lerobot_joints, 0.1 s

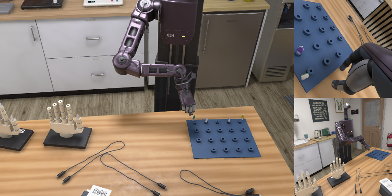R joints 59 18 -93 113 24 -75 68, 399 96 955, 0 0 -100, 84 54 0, 13, tips 13 22 105, 13 57 105, 5 37 62, -8 34 56, -18 33 50. Torso joints 793. Base. Camera 1441 73 1877, -76 -13 -63, -17 99 0
{"j1.pos": 59.1, "j2.pos": 17.6, "j3.pos": -93.5, "j4.pos": 113.2, "j5.pos": 23.8, "j6.pos": -74.7, "j7.pos": 68.2, "grip.pos": 16, "thumb_x.pos": 12.8, "thumb_y.pos": 21.6, "thumb_z.pos": 104.6, "index_x.pos": 12.6, "index_y.pos": 56.9, "index_z.pos": 104.9, "middle_x.pos": 5.4, "middle_y.pos": 36.6, "middle_z.pos": 62.0, "ring_x.pos": -8.2, "ring_y.pos": 33.8, "ring_z.pos": 55.6, "little_x.pos": -18.2, "little_y.pos": 32.6, "little_z.pos": 50.1, "t1.pos": 793.4, "forward.pos": 0.0, "left.pos": 0.0, "turn_left.pos": 0.0}

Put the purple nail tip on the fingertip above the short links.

{"j1.pos": 58.0, "j2.pos": 7.8, "j3.pos": -96.1, "j4.pos": 106.1, "j5.pos": 21.8, "j6.pos": -75.5, "j7.pos": 71.1, "grip.pos": 16, "thumb_x.pos": 12.1, "thumb_y.pos": 21.6, "thumb_z.pos": 104.5, "index_x.pos": 12.5, "index_y.pos": 57.2, "index_z.pos": 104.9, "middle_x.pos": 5.3, "middle_y.pos": 36.6, "middle_z.pos": 61.3, "ring_x.pos": -8.2, "ring_y.pos": 33.8, "ring_z.pos": 55.6, "little_x.pos": -17.3, "little_y.pos": 32.6, "little_z.pos": 49.5, "t1.pos": 792.3, "forward.pos": 0.0, "left.pos": 0.1, "turn_left.pos": 0.0}
